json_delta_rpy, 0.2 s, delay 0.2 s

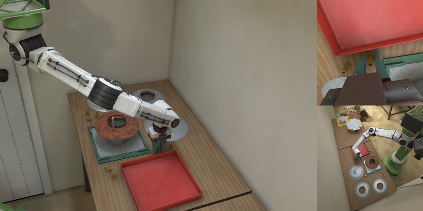R 730 -340 22, 0 0 -100, -95 30 0, 27. Base. Camera 5 -1142 1044, 54 61 -58, 78 -63 6

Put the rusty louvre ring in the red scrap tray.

{"arm": {"position": {"x": -0.8, "y": 3.0, "z": 45.5}, "rotation": {"roll": -0.1, "pitch": 0.0, "yaw": 5.4}, "grip": 0.23}}
